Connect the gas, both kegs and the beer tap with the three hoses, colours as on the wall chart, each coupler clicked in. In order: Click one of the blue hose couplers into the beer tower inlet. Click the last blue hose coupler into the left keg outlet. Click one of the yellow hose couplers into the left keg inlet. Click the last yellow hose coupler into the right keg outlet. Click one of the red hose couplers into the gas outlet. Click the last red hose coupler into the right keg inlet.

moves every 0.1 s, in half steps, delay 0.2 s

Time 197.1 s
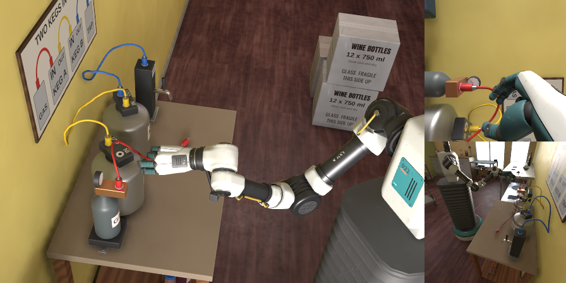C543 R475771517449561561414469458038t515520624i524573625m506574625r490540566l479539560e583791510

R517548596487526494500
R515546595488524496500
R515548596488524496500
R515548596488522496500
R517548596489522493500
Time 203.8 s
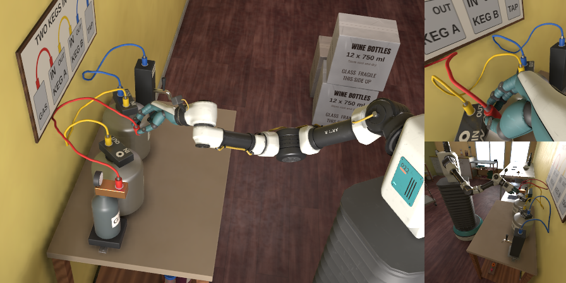C543 R457773554422556470459492591014t514531624i524560625m506560625r490543556l478541551e577782549

R479506488485502512500m500492497
R491504493490502508500
R499498496
hold
hold
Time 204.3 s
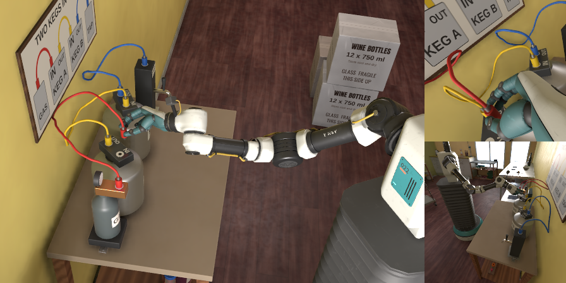C543 R450774551416542465462500592014t514531624i524560625m506560625r490543556l478541551e575782545

R500500481499500498500
R498504465
R497506456499500498500
R499506460497500497500
R499508468
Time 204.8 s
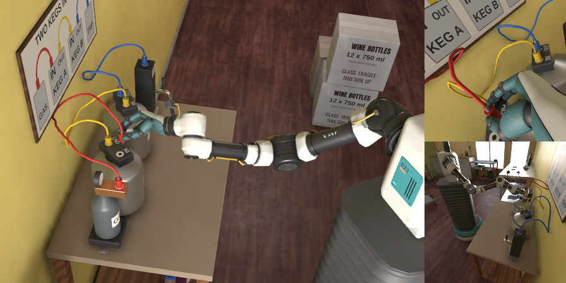C543 R449776545417543465462501592014t514531624i524560625m506560625r490543556l478541551e574783540

R500510477
R502510487
R502506495
R502504499
R500504500
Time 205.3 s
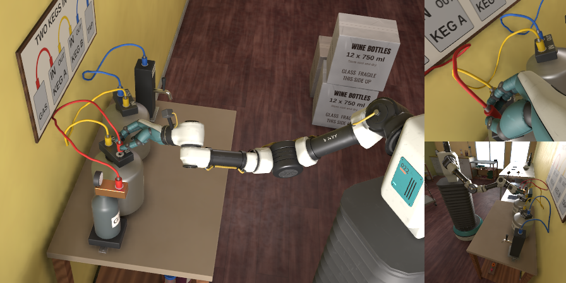C543 R448779540417543464462503592014t514531624i524560625m506560625r490543556l478541551e574783536

R500504500
R500502500
R502504499
R504504499
Rt500516495
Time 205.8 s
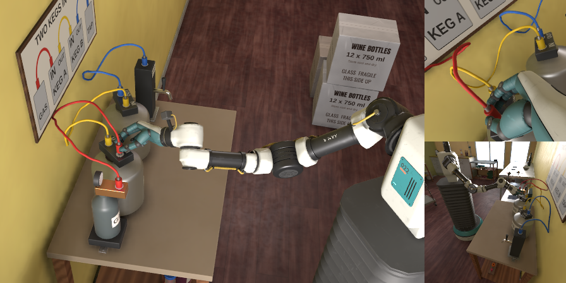C543 R447781540417543464462503592014t514531624i524560625m506560625r490543556l478541551e574783536

Rt501518494i498490496m500491496
R503498497t501516495i499491497m500492496
hold
hold
hold
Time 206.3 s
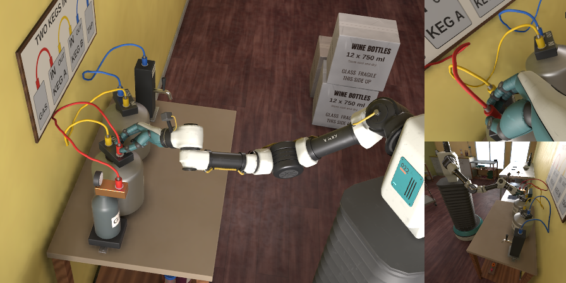C543 R448781540417543464462503592014t513531624i524560625m507560625r490543556l478541551e574784536

R504504499503500503500t501519494i498490497m499490496
R503510497508500506500i498490496
R503516497508500506500t502521493i497489496m499489495
R501520497507500502500t502524491i497487495m499488494
R501524496506500500500t502527489i497486494m499487493
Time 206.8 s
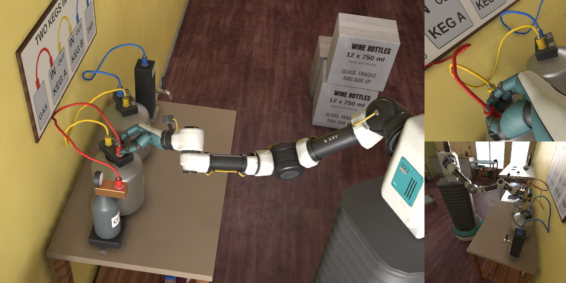C543 R448783540416542466462497592014t514531624i524560625m507560625r490543556l478541551e575785535

R500522494507500502500t502528488i497485494m498486493
R500526494i497484494
R500528494504500499500t500526489
R497528492
R495528493501500497500t497525490i497481493
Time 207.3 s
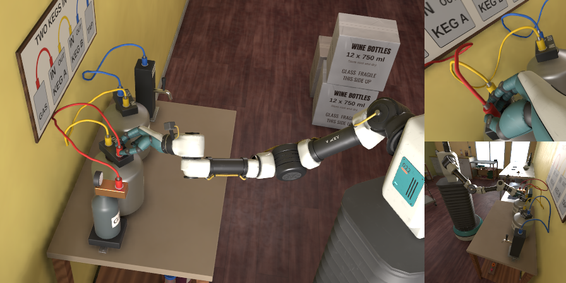C543 R448785540415541468462492592013t518534623i523562626m505560624r490543556l478541551e576785535

R495526493t501527489i498483494
hold
R495524491501500496500
R495524491
hold
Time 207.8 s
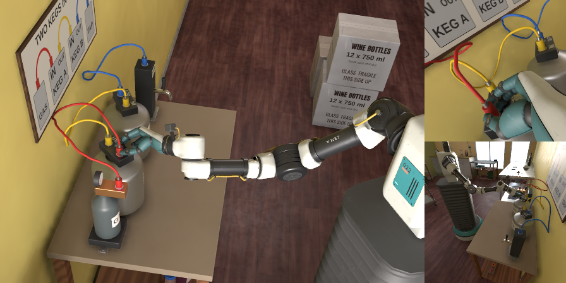C543 R448785540414541468462491592013t519534623i525562626m505560624r490543556l478541551e576786535

hold
hold
hold
hold
hold
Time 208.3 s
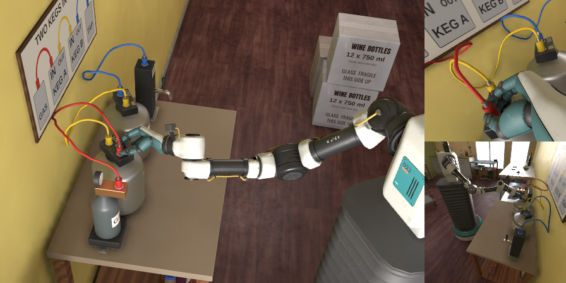C543 R448785540414541469462491592013t519534623i525563626m505560624r490543556l478541551e576786535

hold
R493522487
R496514489
R497506491
R499498492499498498500
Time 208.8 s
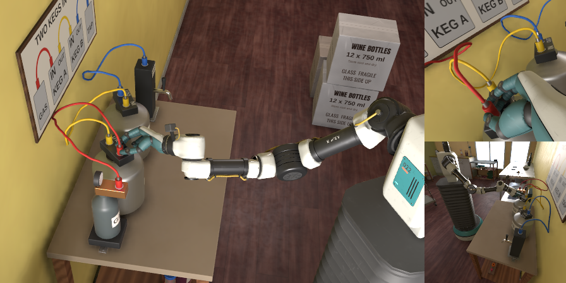C543 R448785541414541469462491592013t519535623i525563626m505561624r490543556l478541551e576786535

R499492492498498501500t500520492i497486495m500489496
R499492490t500507498i499495499m500496499
Rt501499500i500501500m500501500
Rt501497500i500503500m500503500
Rt501496500i500503500m500503500
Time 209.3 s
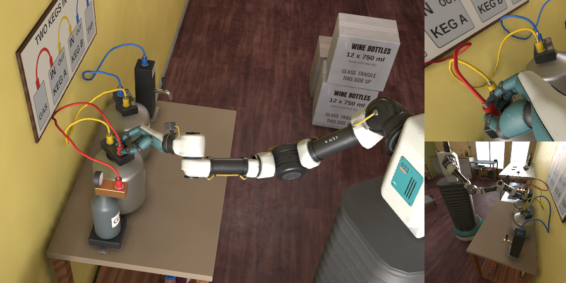C543 R448785541415542469462492592015t518534623i525565627m505562625r490543556l478541551e577786536

R500494494
Ri500501499
hold
Rt499494500i500507499m501504499r500499502l500499501
R506492500t498492501m501507500r500498504l500499503
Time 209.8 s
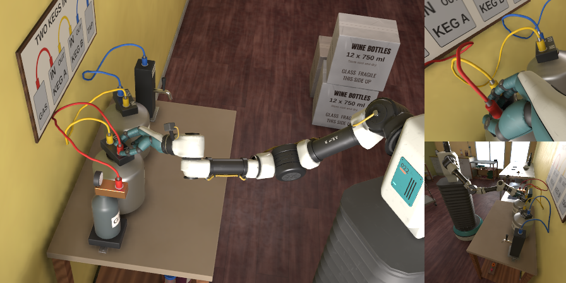C543 R448785540415542468461492592023t519530623i525569626m504567625r490543556l478541551e576786535

R511488502t497492501i499504500m502508500r500497505l501497504
R523482511501502502500i499500500m501503501r500499506l501499505
R536476517501504504500m501499500
R556466527502504506500t499499500m500498500r500500504l500500502
R571458532502502506500l500500502
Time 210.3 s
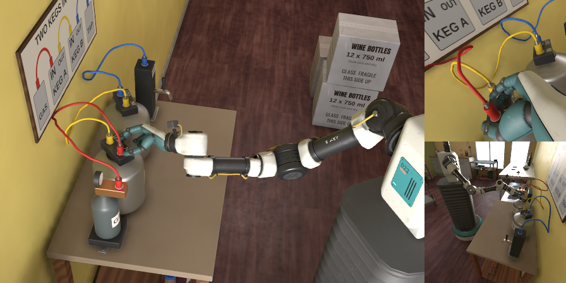C543 R453781543414540470463491593038t516521624i524574625m506574625r490541564l479539557e579788539

R579458536501502504500
R579464536r500500501l500500502
R574482523500498500500
R565500509499496498500
R551510501499496496500
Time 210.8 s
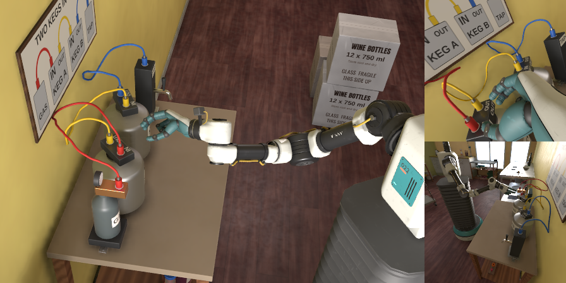C543 R471774551412538471464489593038t515521624i524573625m506573625r490540566l478539559e593790559

R536510500500496494500
R518506498
hold
R501498497
hold
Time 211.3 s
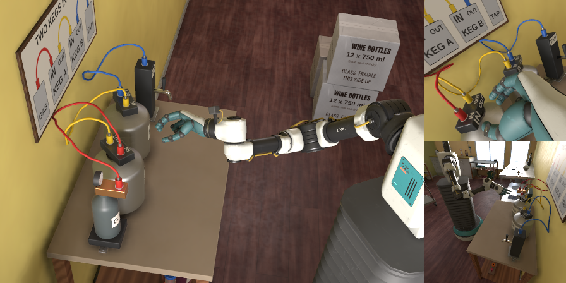C543 R479776551414541468462491592038t515521624i524573625m506573625r490540566l478539559e600788568

hold
hold
hold
hold
hold
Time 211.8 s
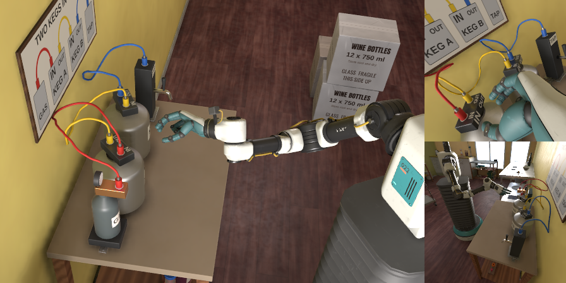C543 R479776551414541468462491592038t515521624i524573625m506573625r490540566l478539559e600788568

hold
hold
hold
hold
hold
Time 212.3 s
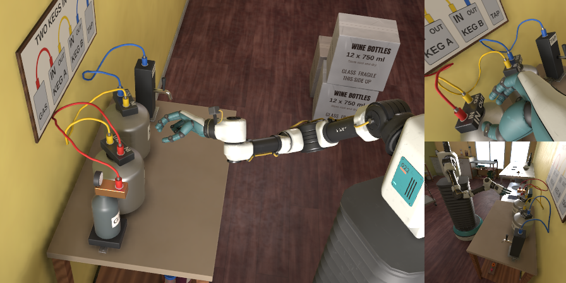C543 R479776551414541468462491592038t515521624i524573625m506573625r490540566l478539559e600788568

done
